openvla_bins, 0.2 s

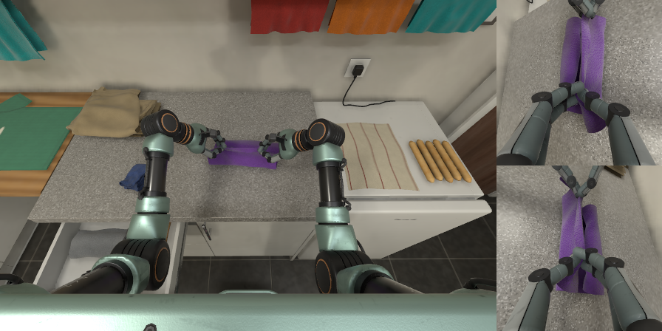R 52 -51 739, -61 10 79, 4 -99 16, 0, tips 0 -6 146, 12 -1 145, -12 9 147. L -94 -64 751, 54 15 83, -5 99 -15, 0, tips 0 6 146, 12 -1 145, -12 -8 147. Base. Head 0 56. Camera 829, 0 -56 -83

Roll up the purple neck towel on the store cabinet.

129 123 124 132 129 127 0 128 128 128 128 128 128 128 128 128 129 124 124 132 128 128 0 128 128 128 128 128 128 128 128 128 128 128 128 128 128
